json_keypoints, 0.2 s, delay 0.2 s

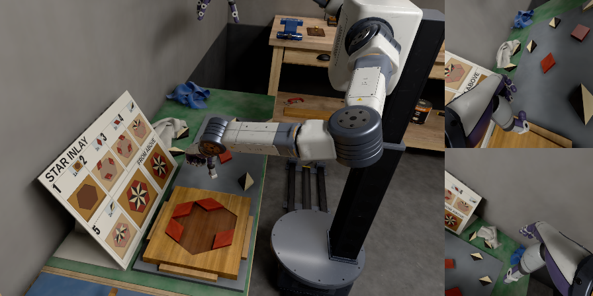R 516 70 443, 0 0 -100, 100 0 0, 96, tips 15 -12 123, 21 106 124, 4 106 125, -13 107 122, -28 104 102. L 480 373 69, -4 -3 -100, -65 76 0, 30, tips 16 -15 107, 16 -78 108, 6 -43 74, -10 -40 66, -21 -39 59. Camera 305 1139 711, 13 -80 -58, -98 -19 4
{"right": {"points": [516.4, 69.8, 563.3, 458.3, 69.8, 443.3, 574.3, 69.8, 443.2], "thumb": [14.9, -11.9, 123.1], "index": [21.1, 105.6, 124.2], "middle": [3.9, 106.2, 125.3], "ring": [-12.6, 106.7, 121.6], "little": [-28.1, 104.4, 102.2]}, "left": {"points": [485.2, 376.0, 189.0, 464.0, 391.7, 69.2, 496.5, 353.5, 69.0], "thumb": [16.0, -15.5, 107.4], "index": [15.9, -77.8, 107.7], "middle": [6.4, -43.4, 74.3], "ring": [-9.7, -40.3, 65.7], "little": [-21.2, -39.1, 59.1]}}

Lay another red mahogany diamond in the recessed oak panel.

{"right": {"points": [516.0, 70.0, 563.4, 458.0, 70.0, 443.4, 574.0, 70.0, 443.4]}, "left": {"points": [459.2, 272.7, 186.7, 438.3, 288.0, 66.9, 475.0, 253.6, 66.6], "thumb": [16.2, -15.1, 107.5], "index": [15.9, -78.0, 107.7], "middle": [6.4, -43.4, 74.4], "ring": [-9.7, -40.3, 65.8], "little": [-20.9, -39.3, 59.0]}}
